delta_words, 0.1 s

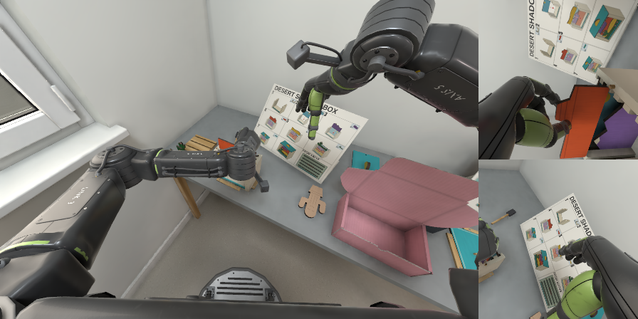R 172 242 351, 0 100 0, 3 0 100, 96, tips 15 -12 123, 21 106 124, 4 106 125, -13 107 122, -28 104 102. L 6 407 425, -41 68 60, -69 20 -70, 3, tips 21 -42 124, 22 -76 126, 6 -44 74, -10 -40 67, -21 -39 60. Base. Head 2 48. Camera 597, 0 75 66, 100 0 0

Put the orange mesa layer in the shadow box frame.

R right 0 L left 2 down 2 near 1 tipnear 3 ccw 1 tipright 6 close 1t500499499i500499500m500500501r500500500l500500500 B500500500
